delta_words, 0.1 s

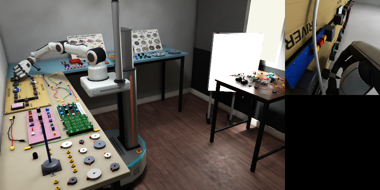R -1125 626 1891, -76 48 -43, 48 -2 -87, 3, tips 23 50 154, 25 83 157, 9 64 89, -14 62 79, -31 59 72. Base. Camera 1516, -1 39 92, 100 2 0

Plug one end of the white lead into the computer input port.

R left 1 down 1 near 1 tipaway 0 open 2t500498499i500501499m500500500r500500500l501500500 B500500500
